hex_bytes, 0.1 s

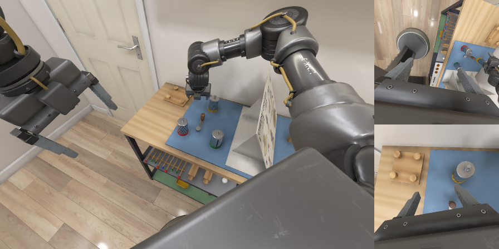R 56 489 589, 6 87 50, 99 0 -12, 85. L -197 233 186, 17 98 11, 43 -18 89, 110. Base. Camera 629, 0 77 63, 100 0 0

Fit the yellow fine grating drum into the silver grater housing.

8229258157F88018083A8800800800800800800000800800800
